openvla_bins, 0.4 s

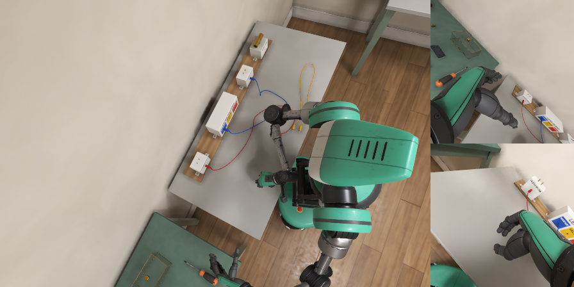R 270 223 1306, 20 32 93, -97 -5 22, 25, tips 15 27 124, 24 67 126, 7 67 126, -10 40 66, -21 39 60. L 36 439 971, -8 -77 63, 86 -37 -35, 96, tips 15 12 123, 21 -106 124, 4 -106 125, -13 -107 122, -28 -104 102. Base. Camera 1402, -20 -29 -94

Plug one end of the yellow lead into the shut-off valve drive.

128 128 128 128 128 128 67 128 128 128 128 128 128 128 128 128 128 128 128 128 128 128 128 128 128 128 128 128 255 128 128 128 128 128 128 128 128 128 128 128 128 128 128 128 111 98 123
